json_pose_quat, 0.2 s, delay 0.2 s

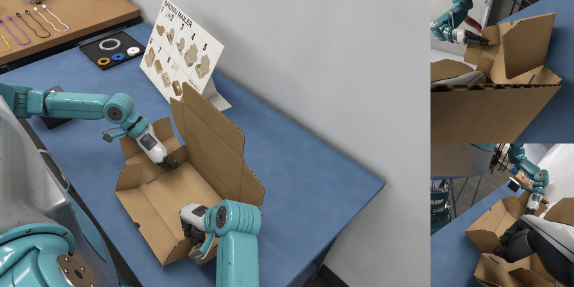R 317 -114 873, -13 1 -99, 7 100 0, 0, tips 15 38 124, 21 49 125, 5 50 124. L 421 136 839, 43 -3 -90, 7 100 0, 0, tips 14 -38 124, 20 -50 125, 2 -50 125. Base. Camera 120 -423 1597, 45 51 -73, 76 -65 0
{"right": {"position": [0.317, -0.114, 0.873], "rotation": [0.064, -0.032, -0.997, -0.004], "gripper": 0.000, "thumb": [0.015, 0.038, 0.124], "index": [0.021, 0.049, 0.125], "middle": [0.005, 0.050, 0.124]}, "left": {"position": [0.421, 0.136, 0.839], "rotation": [0.221, 0.032, 0.975, -0.008], "gripper": 0.000, "thumb": [0.014, -0.038, 0.124], "index": [0.020, -0.050, 0.125], "middle": [0.002, -0.050, 0.125]}, "base": [0.000, 0.000, 0.000]}

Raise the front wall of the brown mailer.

{"right": {"position": [0.349, -0.117, 0.852], "rotation": [0.099, -0.033, -0.995, -0.004], "thumb": [0.019, 0.066, 0.110], "index": [0.019, 0.028, 0.114], "middle": [0.005, 0.042, 0.119]}, "left": {"position": [0.423, 0.138, 0.834], "rotation": [0.215, 0.030, 0.976, -0.006], "thumb": [0.022, -0.069, 0.109], "index": [0.019, -0.032, 0.116], "middle": [0.005, -0.040, 0.120]}}
